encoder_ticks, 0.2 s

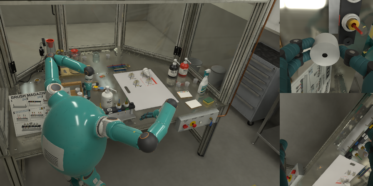R joints 74 132 -58 121 143 -83 -90, 243 -380 344, 4 41 -91, -20 90 39, 126, tips 0 -75 146, 12 74 147, -12 74 147. L joints 94 79 -72 137 -73 88 -46, 286 213 226, -6 4 -100, -56 -83 0, 36, tips 0 26 144, 12 -26 146, -12 -27 146. Torso joints 487. Base. Camera -732 -820 1334, 71 40 -58, 56 -82 11
2885,3545,1388,3425,3679,1100,1028,126,0,-75,146,12,74,147,-12,74,147,3116,2943,1228,3603,1220,3050,1527,36,0,26,144,12,-26,146,-12,-27,146,487,0,0,2048

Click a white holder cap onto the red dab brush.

2885,3545,1388,3425,3679,1100,1028,126,0,-75,146,12,74,147,-12,74,147,3156,2898,1255,3621,1260,3068,1546,21,0,-4,131,12,-1,137,-12,-1,137,487,0,0,2048
